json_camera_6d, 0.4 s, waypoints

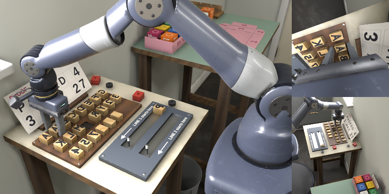R -270 93 882, 1 82 57, -86 -28 42, 44. Base. Camera 607, -1 -82 -57
{"arm": {"position": [-0.270, 0.093, 0.882], "rotation": [-0.509, 0.500, -0.701, -0.861, -0.282, 0.424], "gripper": 0.044}, "base": [0.000, 0.000, 0.000]}

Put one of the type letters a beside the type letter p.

{"arm": {"position": [-0.270, 0.094, 0.883], "rotation": [-0.509, 0.500, -0.701, -0.861, -0.283, 0.423], "gripper": 0.025}, "base": [0.000, 0.000, 0.000]}
